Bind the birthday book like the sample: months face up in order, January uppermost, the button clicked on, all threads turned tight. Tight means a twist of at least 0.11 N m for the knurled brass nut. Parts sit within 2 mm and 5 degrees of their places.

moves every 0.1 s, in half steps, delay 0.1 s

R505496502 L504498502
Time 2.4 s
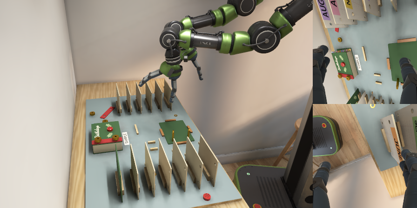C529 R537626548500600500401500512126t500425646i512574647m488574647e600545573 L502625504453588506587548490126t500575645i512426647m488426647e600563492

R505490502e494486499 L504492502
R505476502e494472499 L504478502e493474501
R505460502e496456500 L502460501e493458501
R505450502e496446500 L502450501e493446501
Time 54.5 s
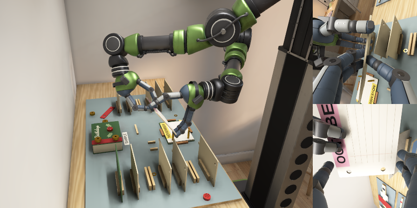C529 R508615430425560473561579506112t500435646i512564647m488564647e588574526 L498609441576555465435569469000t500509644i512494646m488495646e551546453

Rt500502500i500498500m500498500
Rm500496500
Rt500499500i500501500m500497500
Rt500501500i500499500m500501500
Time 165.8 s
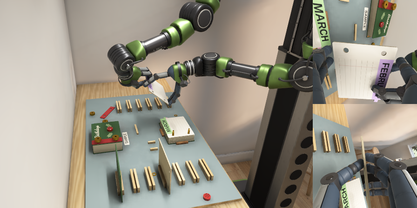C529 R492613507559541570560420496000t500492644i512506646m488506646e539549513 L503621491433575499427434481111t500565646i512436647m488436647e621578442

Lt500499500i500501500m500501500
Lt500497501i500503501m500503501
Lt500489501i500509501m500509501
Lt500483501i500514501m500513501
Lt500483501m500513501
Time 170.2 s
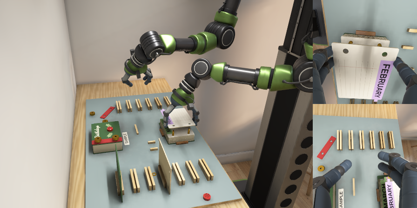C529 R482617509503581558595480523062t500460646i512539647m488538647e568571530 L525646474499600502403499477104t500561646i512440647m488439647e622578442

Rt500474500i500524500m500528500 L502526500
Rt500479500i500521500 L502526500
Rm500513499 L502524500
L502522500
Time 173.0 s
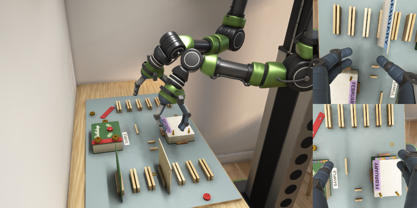C529 R499623497496594534597494525120t500431646i512568647m488568647e583576539 L514629438506596473403500477042t500529645i512470646m488470647e613577443

R577522457466502509500 L480498420477500494500t500494498i500505499m500505499
R584524454464500509500 L479500424479500495500t500499500i500502500m500502500
R588526450462500511500 L482500433481500495500t500495499i500503500m500504500
R591526449460500510500 L486500445484502496500t500502501i500500501m500500501
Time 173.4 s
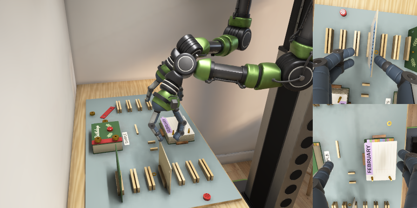C529 R513627488490599514597506525120t500431646i512568647m488568647e594578548 L510629424509592461403500477036t500527645i512473646m488473646e608577443

R577522457467502507500 L490498458486502496500
R559516468475500506500 L494500471m500499500
R535508481485500504500 L496498483494500499500
hold
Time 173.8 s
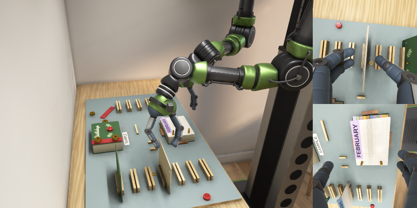C529 R524631481485599498596515523120t500431646i512568647m488568647e600577556 L508629417511589456403501478038t500528646i512473647m488473647e606577443

hold
R502500500
hold
R502500502 L502502502t500495500i500505500m500504500
L502514502i500506500m500505500
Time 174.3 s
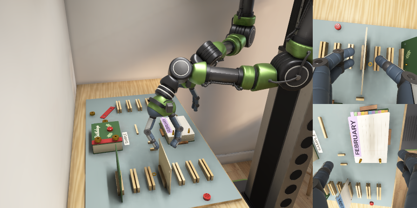C529 R524631481485599497596515523120t500431646i512568647m488568647e601577557 L508629417511589455403500478038t500528646i512473647m488473647e606577443

L501530504500500502500t500495500
L502544502t500495500i500506500m500505500
L502552502t500495500i500506500m500505500
L500546502t500495500i500506500m500505500
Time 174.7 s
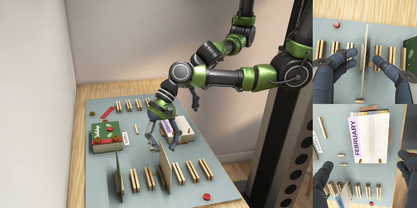C529 R524631481485599497596515523120t500431646i512568647m488568647e601577557 L508635417510589455403500477025t500522646i512480647m488479647e605576443

L500534502t500495500i500506500m500505500
L502518502t500495500i500506500m500505500
L502506500t500495500i500506500m500505500
Lt500495500i500506500m500505500
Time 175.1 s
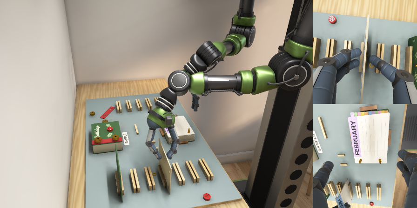C529 R524631481485599497596515523120t500431646i512568647m488568647e601577557 L507641418510589455403500477013t500516646i512487647m488484647e604576443

Lt500495500i500506500m500505500
Lt500495500i500506500m500505500
Lt500495500i500505500m500505500
Lt500499500i500502499m500505500
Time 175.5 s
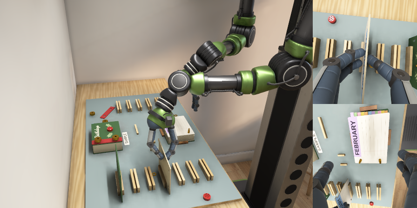C529 R524631481485599497596515523120t500431646i512568647m488568647e601577557 L507641418510589455403500477002t500510646i512493647m488490647e604576443

Lm500505500
Lt500494497i500506497m500503498
Lt500486493i500511495m500507496
L502492500t500480490i500516493m500511494
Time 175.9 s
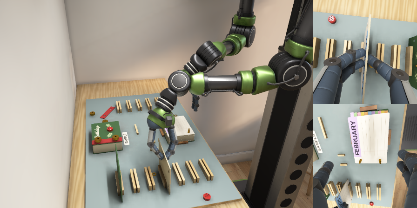C529 R524631481485599497596515523120t500431646i512568647m488568647e601577557 L507641418510589455403500477000t500510646i512493647m488493647e604576443

L502482500t500480490i500517493m500513494
L502466500t500482491
R502498500 L502452502i500517492m500513494
R502496498498500502500 L501430506
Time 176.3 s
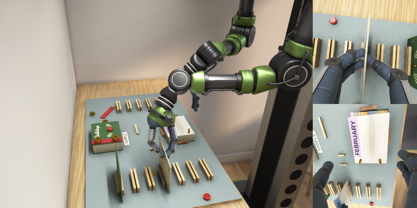C529 R524631481485599497596515523120t500431646i512568647m488568647e601577557 L507637417510589455403500477000t500508645i512494647m488493646e605576443

R501494494497500506500 L500410512
R499490492495500507500 L497392520
R499486490494500511500 L494382529
R498482486494502515500 L490382539501498494500
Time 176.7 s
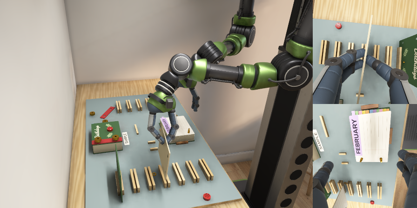C529 R524630480482598495596518522120t500431646i512568647m488568647e601577557 L507621420510589455403499478000t500508645i512494647m488493646e605576443

R496480483493502517500 L488394543502498486500
R495476477491500521500 L486432540502496474500
R493474477489500523500 L483470536503494464500
R494472473486500526500 L481498534504494458500
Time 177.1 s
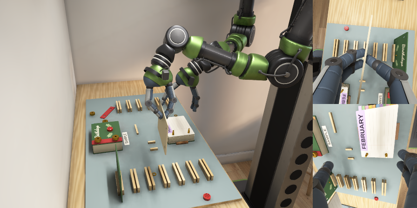C529 R523626476471595491593530521120t500431646i512568647m488568647e601577559 L505605427519588456403509476000t500508645i512494647m488493646e593574446

R493468469485500530500 L481506534505492456500
R495464463485502532500 L483508534505492456500
R497462453485502534500 L483508534505494456500
R506462432483500536500 L483510532505494456500
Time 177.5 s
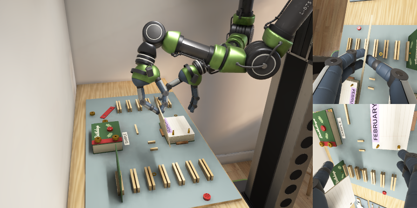C529 R521620470455588483586548517120t500431646i512568647m488568647e600577560 L502606433544580459410535473000t500508645i512494647m488493646e576567449

R516466407483500536500 L483510530505494456500
R523470386485500532500 L483510530505492456500
R522474378488500527500 L483510530504494458500
R502474379489500521500 L486508524505494464500
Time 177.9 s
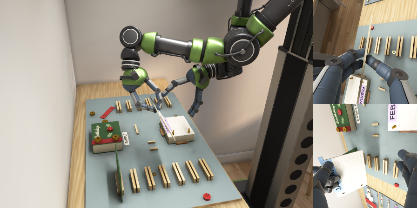C529 R522614454437574476574566511120t500431646i512568647m488568647e595578549 L499608439566565462425558470000t500508645i512494647m488493646e559555452

R478474388491500517500 L493506519504496474500
R462478414494500513500
R462482442
R476488470497500504500 L504498503
